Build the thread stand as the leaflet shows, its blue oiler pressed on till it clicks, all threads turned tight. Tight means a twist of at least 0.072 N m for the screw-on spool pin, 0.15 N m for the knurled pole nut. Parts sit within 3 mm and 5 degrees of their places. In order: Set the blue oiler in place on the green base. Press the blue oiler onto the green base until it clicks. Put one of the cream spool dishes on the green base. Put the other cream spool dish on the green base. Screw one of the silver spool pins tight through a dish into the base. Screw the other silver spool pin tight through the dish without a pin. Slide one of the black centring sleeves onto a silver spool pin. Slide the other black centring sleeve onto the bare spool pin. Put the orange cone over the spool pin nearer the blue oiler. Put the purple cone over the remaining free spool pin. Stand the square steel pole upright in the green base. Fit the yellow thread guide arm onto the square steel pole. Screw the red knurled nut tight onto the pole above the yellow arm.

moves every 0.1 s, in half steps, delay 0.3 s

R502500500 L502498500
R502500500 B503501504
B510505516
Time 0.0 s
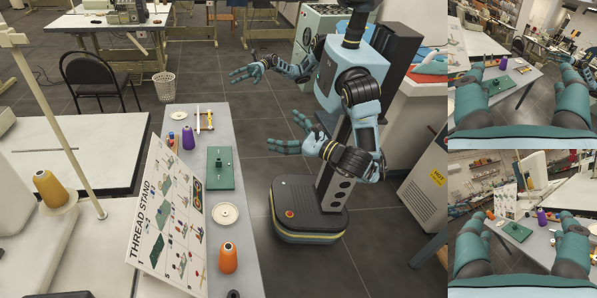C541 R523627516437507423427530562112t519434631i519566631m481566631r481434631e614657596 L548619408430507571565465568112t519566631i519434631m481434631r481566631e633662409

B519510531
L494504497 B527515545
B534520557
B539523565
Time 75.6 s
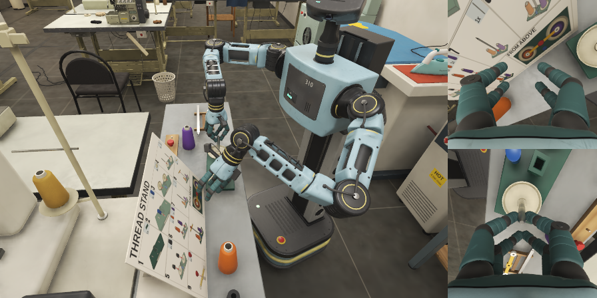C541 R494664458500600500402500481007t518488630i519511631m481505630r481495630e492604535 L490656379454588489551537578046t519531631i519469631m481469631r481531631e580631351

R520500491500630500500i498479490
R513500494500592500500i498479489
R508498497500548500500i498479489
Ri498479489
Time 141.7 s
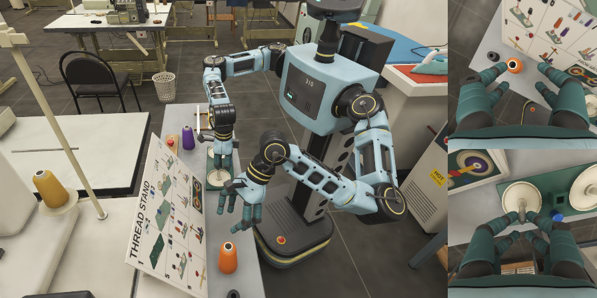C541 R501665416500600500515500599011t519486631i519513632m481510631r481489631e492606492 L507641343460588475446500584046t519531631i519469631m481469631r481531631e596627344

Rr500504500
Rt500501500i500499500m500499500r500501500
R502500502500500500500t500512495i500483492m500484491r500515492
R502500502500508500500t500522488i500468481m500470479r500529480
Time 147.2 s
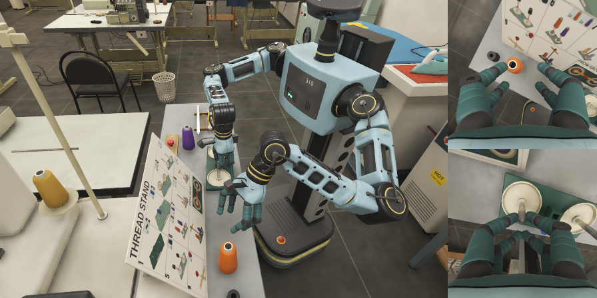C541 R500665418500600500468500595011t517486630i519513631m481506631r481492630e493615494 L507641343460588475446500584046t519531631i519469631m481469631r481531631e596626344

Rt501497501i500505501r500491501
R502498502m500506500
hold
Rr500498500
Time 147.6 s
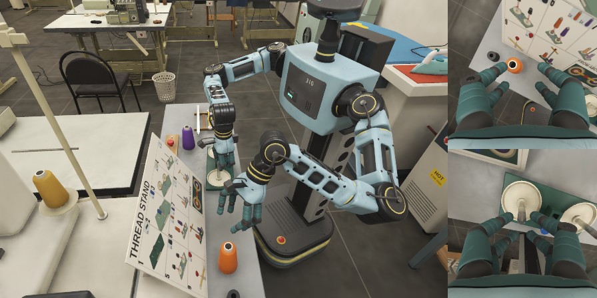C541 R500665418500600500468500595027t518478631i519521631m481518631r481482631e493615494 L507641343460588475446500584046t519531631i519469631m481469631r481531631e596626344

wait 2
R500476502t501490500i500510500m500510500r500490500e500500498 L504490488500506500500
R497454504r500490500e501498496 L509486469500512500500
R488430502497498506500m500509500e499486496 L513498437500522500500
R473420504494494511500e493470503 L519518410500530500500
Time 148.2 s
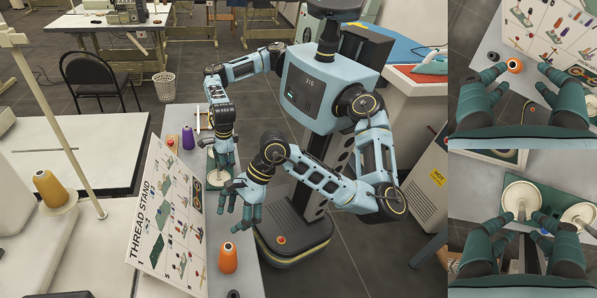C541 R500664418500600500468500595029t518478631i519523631m481522631r481478631e493615494 L507641342460588475447500585046t519531631i519469631m481469631r481531631e596626344

R449418521493488519500 L522538392500538500500
R425422542490482525500 L522552388500542500500
R410430562488478531500 L521568398498544502500
R405434573485478532500 L519582410498542502500
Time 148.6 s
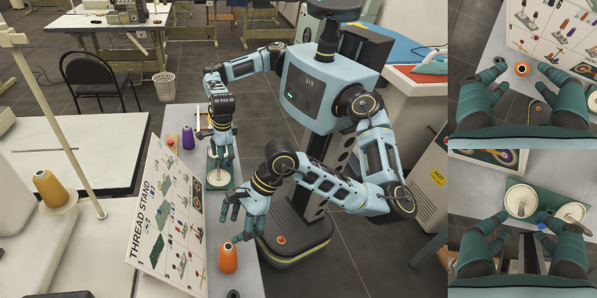C541 R497653418496600498466501594045t519470631i519531631m481530631r481469631e492611495 L509642331457588481459500591046t519531631i519469631m481469631r481531631e604624342

R404434575483478532500 L513598435498540502500
R407432571483478532500 L510604457498534500500
R409432568484478530500e503478593 L507592481498524500500
R414436562484480528500e508482586 L503566494
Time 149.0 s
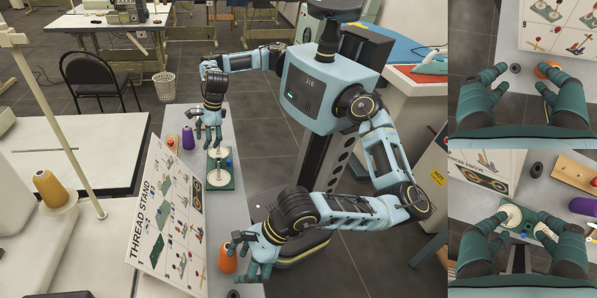C541 R479639430477596487453501588046t519469631i519531631m481531631r481469631e489606511 L512657312453588495487499599046t519531631i519469631m481469631r481531631e607625342

R432452551487486520500e509484566 L502536502
R450472537492492513500e508494544 L501516504
R473488522497496508500
hold
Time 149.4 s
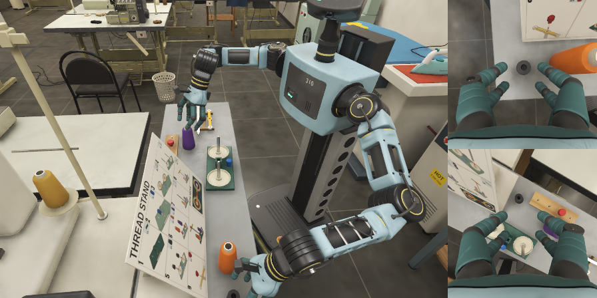C541 R464628440464590474442501582046t519469631i519531631m481531631r481469631e490603527 L512670309453588499498500600046t519531631i519469631m481469631r481531631e607628344

hold
hold
L499512504
L499526506
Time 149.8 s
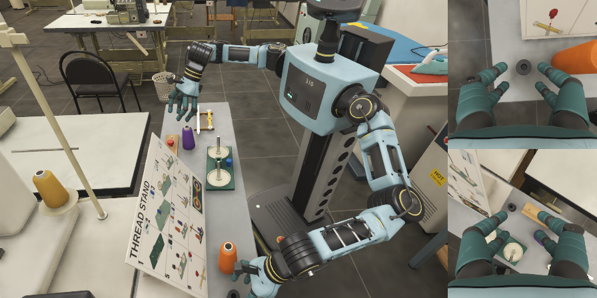C541 R460626442462588472441500580046t519469631i519531631m481531631r481469631e490603530 L512671309453588499498500600046t519531631i519469631m481469631r481531631e607629344

L499542506500502500500
L499546504
L502544502
L501536504
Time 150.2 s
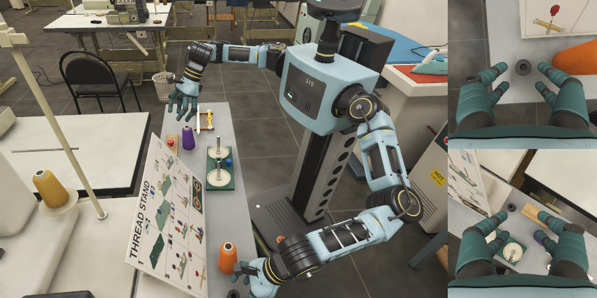C541 R460626443462588472441500581046t519469631i519531631m481531631r481469631e490603530 L512675310453588499498500600046t519531631i519469631m481469631r481531631e607630344

L502522502
L502510502
hold
Lt500494500i500506500m500506500r500494500
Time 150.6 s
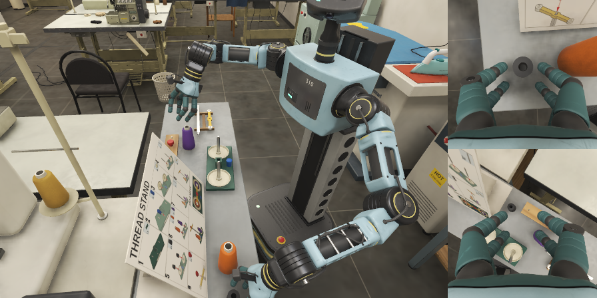C541 R460626442462588472441500581046t519469631i519531631m481531631r481469631e490603530 L512682310453588500499500600046t519531631i519469631m481469631r481531631e606633346

Lt500488500i500512500m500512500r500488500
Lt500488500m500512500
Lt500496499i500507499m500506499r500494499
Lt500493497i500513495m500511496r500489496
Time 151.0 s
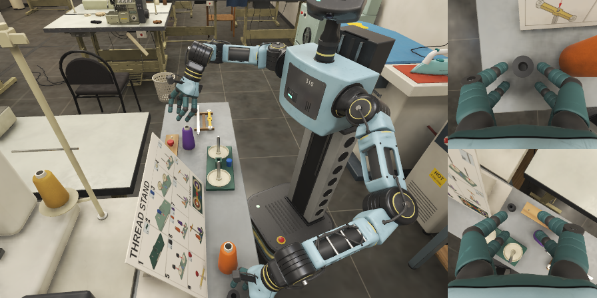C541 R460626443462588472441500581046t519469631i519531631m481531631r481469631e490603530 L512682310453588500499500600036t519526631i519473631m481473631r481527631e606633346

Lt500488495i500520492m500516493r500484493
Li500520493m500516494r500484494
Lt500486496i500520493
Lr500495499
